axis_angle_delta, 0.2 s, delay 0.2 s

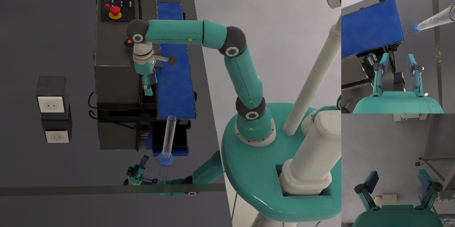R 524 -197 300, 0 0 -100, 0 100 0, 96. L 61 570 252, -8 -22 -97, -95 32 1, 46. Camera -933 682 1380, 61 -12 -78, -7 -99 9

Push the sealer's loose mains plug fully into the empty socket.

right position: 0.0 0.0 0.0
left position: -0.6 1.7 -7.1; rotation: -0.76 0.05 0.64 18.1
